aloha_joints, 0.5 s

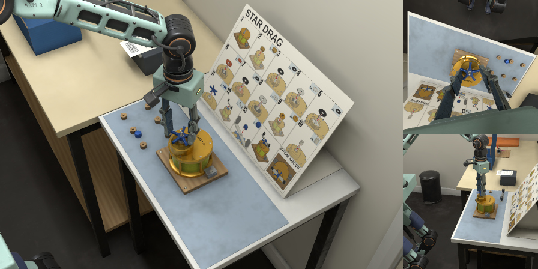R joints -35 40 -50 94 34 62 127, 550 0 928, 0 0 -100, -46 89 0, 50. Torso joints 310. Base. Camera 116 -679 1857, 38 52 -76, 81 -58 1
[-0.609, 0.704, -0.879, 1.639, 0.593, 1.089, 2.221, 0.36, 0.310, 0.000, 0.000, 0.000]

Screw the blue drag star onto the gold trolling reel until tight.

[-0.672, 0.767, -0.998, 1.630, 0.693, 1.142, 2.658, 0.55, 0.310, 0.000, 0.000, 0.000]
